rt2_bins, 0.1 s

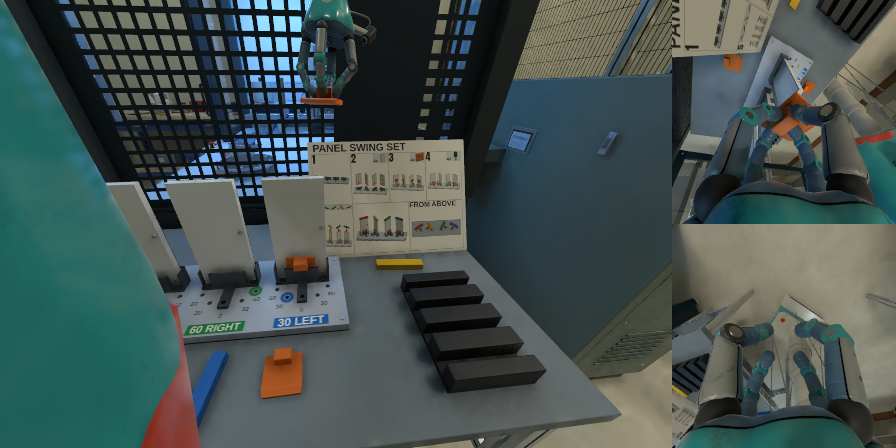R 345 -330 217, 0 0 -100, -98 21 0, 36, tips 0 -24 123, 25 0 123, 0 25 123, -25 0 123. L 418 419 376, -22 -15 -96, 60 -80 -1, 21, tips 0 17 122, 12 0 122, 0 -17 122, -13 0 122. Base. Head 49 31. Camera 135 68 383, 56 64 -52, 75 -66 0

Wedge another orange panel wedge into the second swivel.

0 128 128 128 128 128 128 181 128 128 128 128 128 128 128 128 128 128 128 128 128 128 128 128 128 128 243 128 128 128 128 128 129 128 128 128 128 128 128 130 126 141 128 128
